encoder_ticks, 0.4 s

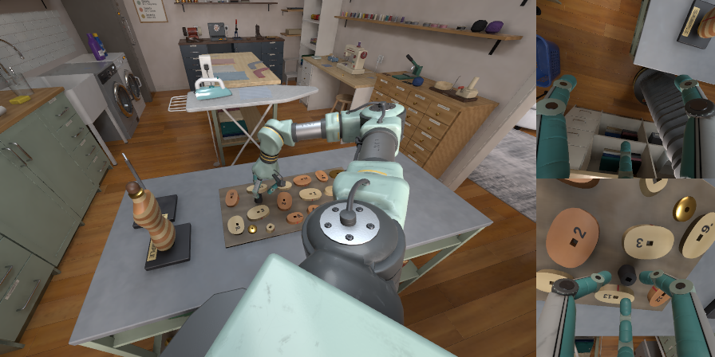R joints 73 92 -89 110 -114 77 142, 359 -505 65, 15 9 -98, 82 55 17, 46, tips 0 -31 146, 26 15 147, -27 15 147. L joints 113 29 -92 89 -113 123 -72, 510 142 325, 0 0 -100, 0 -100 0, 142, tips 0 82 147, 71 -41 147, -71 -41 147. Torso joints 416. Base. Head -59 42. Camera 69 -74 597, 38 -63 -67, -85 -52 0
2876,3093,1037,3297,750,2919,3665,46,0,-31,146,26,15,147,-27,15,147,3333,2379,996,3059,766,3445,1233,142,0,82,147,71,-41,147,-71,-41,147,416,0,0,2048,1379,2527

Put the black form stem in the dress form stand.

2842,3077,1012,3274,758,2851,3684,45,0,-29,146,25,14,147,-25,14,147,3333,2380,996,3059,766,3445,1233,142,0,82,147,71,-41,147,-71,-41,147,416,0,0,2048,1380,2527
